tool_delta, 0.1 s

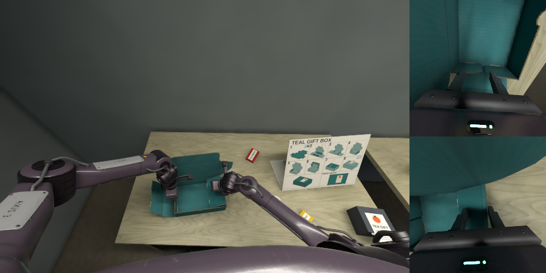R 71 786 321, -14 94 31, 99 11 13, 47. L -149 779 289, -1 100 3, 13 3 -99, 56. Base. Camera 862, 0 77 64, 100 0 0

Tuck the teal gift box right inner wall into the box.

R491501524492510496491 L498507513496500501500 B500500500
